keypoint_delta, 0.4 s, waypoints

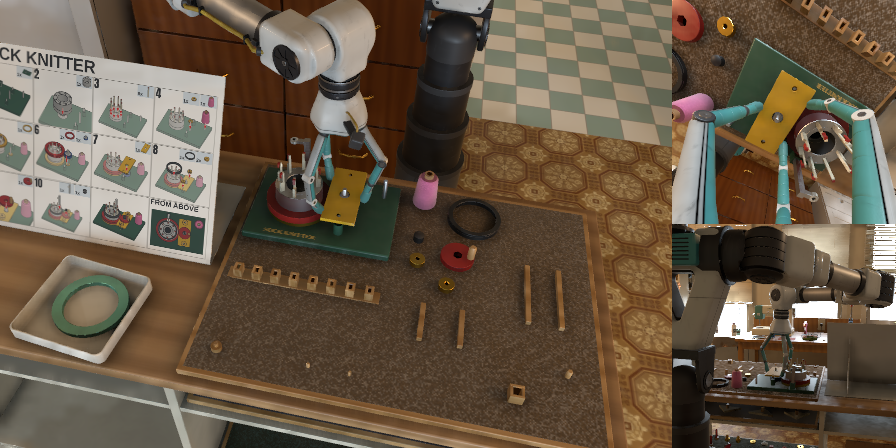R 32 711 752, 4 100 -1, -98 4 20, 76, tips 0 -43 201, 41 21 200, -40 21 200. Base. Camera 1583, 3 72 69, 100 -4 0

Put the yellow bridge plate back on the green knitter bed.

R500512500486500503514500497t500511499i497492499m503492499 B500500500
